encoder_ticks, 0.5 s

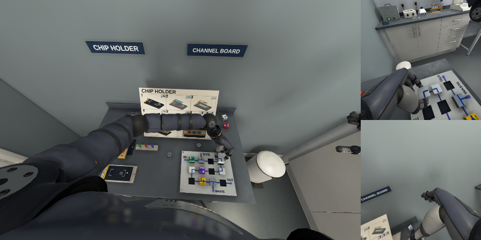R joints -2 24 63 133 83 -88 38, 378 -392 411, 51 72 -47, 86 -47 22, 96, tips 15 -12 123, 21 106 124, 4 106 125, -13 107 122, -28 104 102. L joints 54 6 -86 75 88 -55 -11, 370 -146 70, -48 1 -88, -19 98 11, 14, tips 15 -26 124, 16 -65 126, 7 -45 63, -11 -42 56, -22 -42 51. Torso joints 847. Base. Head 12 54. Camera 122 15 699, 57 12 -81, 21 -98 0
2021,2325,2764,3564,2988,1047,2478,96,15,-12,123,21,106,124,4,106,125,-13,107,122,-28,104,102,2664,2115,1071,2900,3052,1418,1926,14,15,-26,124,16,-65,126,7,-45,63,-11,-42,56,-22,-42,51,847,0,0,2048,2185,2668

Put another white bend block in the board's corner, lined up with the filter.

2021,2325,2765,3561,2989,1047,2476,96,15,-12,123,21,106,124,4,106,125,-13,107,122,-28,104,102,2644,2058,1076,2791,3080,1398,1824,1,19,-49,117,19,-43,118,7,-44,63,-11,-43,56,-22,-42,51,847,0,0,2048,2184,2667
